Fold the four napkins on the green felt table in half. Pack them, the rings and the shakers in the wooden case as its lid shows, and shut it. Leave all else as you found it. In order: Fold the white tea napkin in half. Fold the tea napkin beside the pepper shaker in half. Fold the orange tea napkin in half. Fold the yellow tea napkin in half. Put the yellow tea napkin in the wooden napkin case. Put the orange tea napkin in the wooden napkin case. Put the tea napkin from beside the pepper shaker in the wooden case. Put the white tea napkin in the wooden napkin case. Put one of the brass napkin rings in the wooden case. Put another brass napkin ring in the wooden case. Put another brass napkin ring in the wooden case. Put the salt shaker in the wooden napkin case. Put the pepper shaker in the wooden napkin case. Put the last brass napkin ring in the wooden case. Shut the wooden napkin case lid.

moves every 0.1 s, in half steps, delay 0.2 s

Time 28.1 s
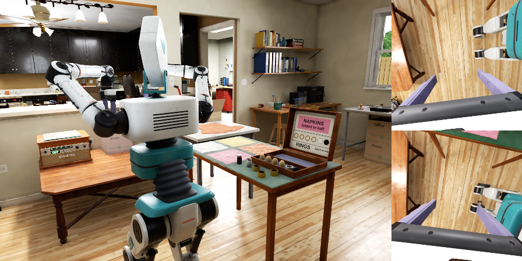C512 R430553646500600500555500417128e507498644 L379558611499600500556500417128e353493538

B567500499
B564500499
B561500500
B556500500
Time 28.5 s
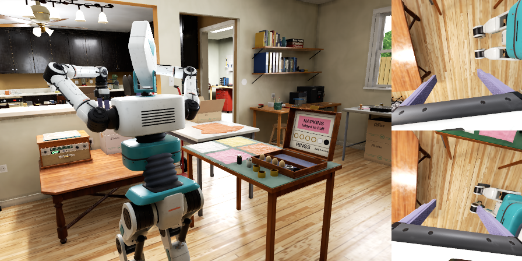C512 R414553671500600500555500417128e490498669 L362558636500600500556500417128e336493564

B550500499
B542500499
B534500500
B526500500
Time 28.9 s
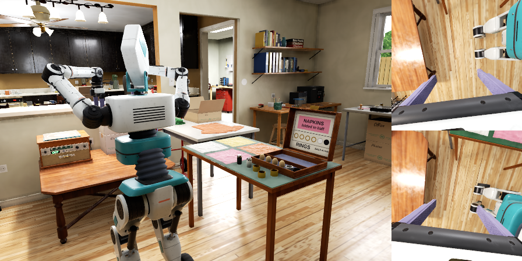C512 R401553691500600500555500416128e477498690 L349558657500600500555500417128e322493585

B517500500
B508500500
B502500497
B501500492
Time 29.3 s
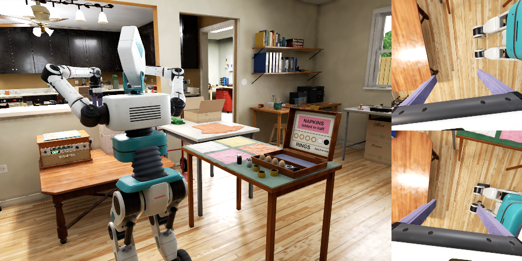C512 R395553700500600500555500416128e470498700 L343558665500600500555500417128e316493595

B504500485
B507500478
B508500472
R502500499 B510500466
